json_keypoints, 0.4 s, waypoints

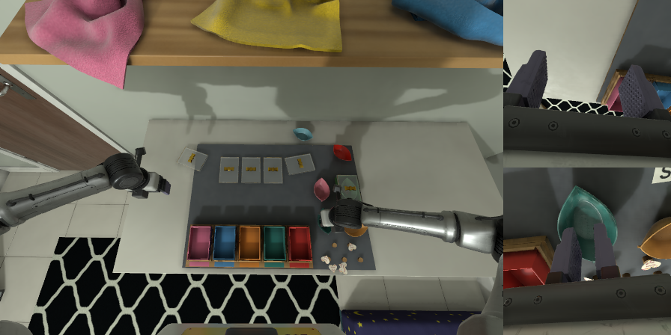R 300 -287 58, 0 0 -100, 4 -100 0, 18. L 392 335 167, 0 0 -100, -1 -100 0, 81. Base. Head 0 69. Camera 216 0 822, 36 0 -93, 0 -100 0
{"right": {"points": [299.5, -287.3, 178.4, 299.2, -268.6, 58.4, 300.8, -306.3, 58.5]}, "left": {"points": [392.7, 335.0, 287.4, 392.1, 285.1, 167.2, 392.9, 385.7, 167.6]}, "base": [0.0, 0.0, 0.000], "head": [0.001, 1.199]}

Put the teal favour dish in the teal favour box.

{"right": {"points": [298.9, -287.7, 164.9, 297.4, -262.6, 44.9, 299.5, -313.3, 45.0]}, "left": {"points": [392.4, 335.0, 287.3, 391.9, 284.9, 167.2, 392.7, 385.5, 167.4]}, "base": [-0.1, -0.2, 0.000], "head": [0.003, 1.199]}
